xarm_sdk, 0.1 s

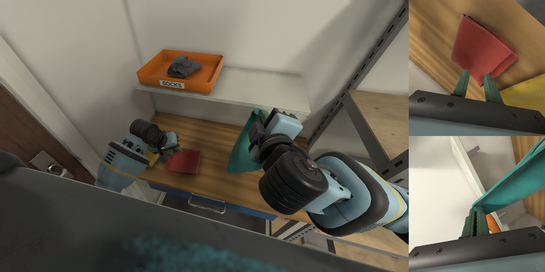R 432 -40 1173, 97 16 -20, -24 25 -94, 3. L 475 253 877, 37 -25 -90, -31 87 -37, 30. Base. Head 15 47. Camera 86 21 1443, 66 18 -73, 26 -97 0
right.set_servo_cartesian([432.1, -39.9, 1172.6, -102.1, 16.4, -83.9])
right.set_gripper_position(25)
left.set_servo_cartesian([475.3, 253.3, 876.9, -157.5, 14.2, -154.5])
left.set_gripper_position(234)
base.move(0.0, 0.0, 0.0)
head.move(15.0, 47.1)

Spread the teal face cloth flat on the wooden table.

right.set_servo_cartesian([432.1, -39.9, 1172.7, -102.1, 16.3, -83.9])
right.set_gripper_position(28)
left.set_servo_cartesian([474.2, 222.2, 879.9, -147.6, 3.4, -142.6])
base.move(0.0, 0.1, 0.0)
